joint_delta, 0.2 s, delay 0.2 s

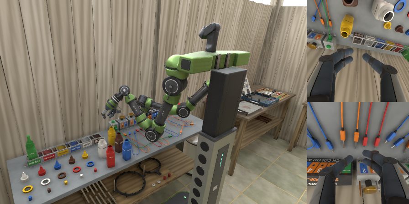R joints -38 29 73 -41 -108 -69, 578 71 85, 19 7 -98, -18 98 3, 22, tips 0 -20 146, 12 19 146, -12 19 146. L joints 24 11 131 -36 -104 -115, 481 461 271, 43 12 -90, -20 98 3, 22, tips 0 20 145, 12 -19 147, -12 -19 147. Torso joints 698. Base. Camera -669 1015 902, 71 -60 -38, -63 -78 5

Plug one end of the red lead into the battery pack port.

R454542438563500605501t500500500i500500500m500501500 L499500501499499500501t500500500i500500500m500500500 B500500500
